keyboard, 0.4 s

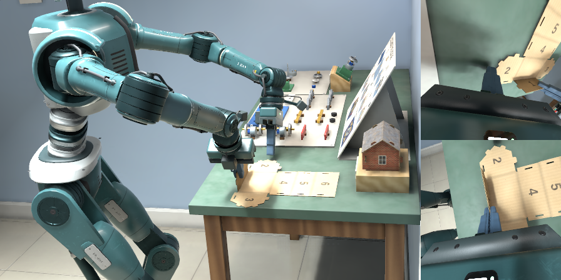R 12 632 1435, 15 85 50, 96 0 -28, 1. L 109 650 1608, -12 92 -38, -25 -40 -88, 0. Base. Camera 1476, -3 35 94, 100 10 0

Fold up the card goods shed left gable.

R> a1 r2 s3 i3 l1 x1 L> a3 f8 s5 i1
